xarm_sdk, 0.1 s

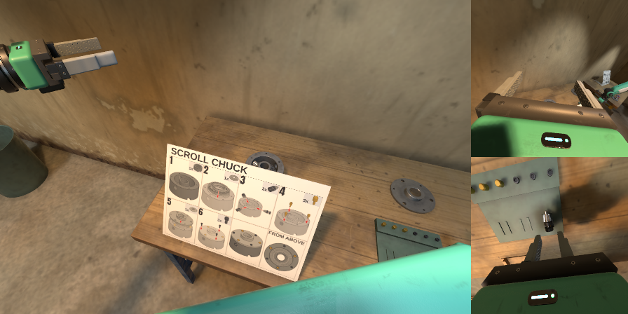R 160 -586 59, 0 1 -100, -49 -87 -1, 34. L 576 149 508, 43 -90 -7, -89 -44 14, 110. Base. Camera 129 -16 691, 63 -12 -76, -19 -98 0
right.set_servo_cartesian([159.6, -586.5, 59.0, -179.6, 0.0, -29.0])
right.set_gripper_position(260)
left.set_servo_cartesian([576.5, 148.7, 508.3, 117.5, -81.1, -1.3])
left.set_gripper_position(850)
base.move(0.0, 0.0, 0.0)

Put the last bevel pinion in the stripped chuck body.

right.set_servo_cartesian([159.5, -586.8, 55.2, -179.6, 0.1, -29.0])
left.set_servo_cartesian([576.4, 148.8, 508.3, 117.2, -81.1, -1.1])
